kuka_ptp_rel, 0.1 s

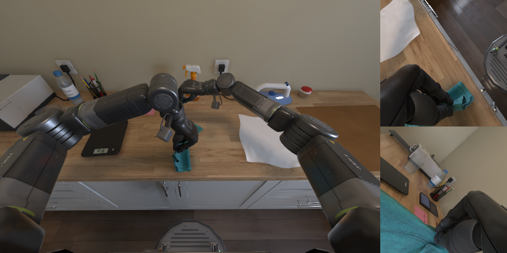R joints 71 20 -70 62 122 -41 -70, 609 40 1066, 26 47 -84, 11 85 51, 0, tips 14 37 125, 18 51 126, 3 50 125, -12 47 122, -28 49 109. L joints 76 26 -71 114 83 -92 -4, 344 40 1065, 0 38 -92, -3 92 38, 0, tips 14 -38 126, 22 -51 126, 4 -51 125, -13 -47 121, -28 -49 109. Torso joints 389. Base. Head 0 48. Camera 73 0 1480, 67 0 -74, 0 -100 0

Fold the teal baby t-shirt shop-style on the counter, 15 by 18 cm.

R: PTP_REL {A1 -1.24, A2 -1.16, A3 0.70, A4 -0.94, A5 0.24, A6 0.63, A7 -1.83}
L: PTP_REL {A1 0.34, A2 0.36, A3 -1.83, A4 -0.03, A5 -0.49, A6 -0.28, A7 -0.13}
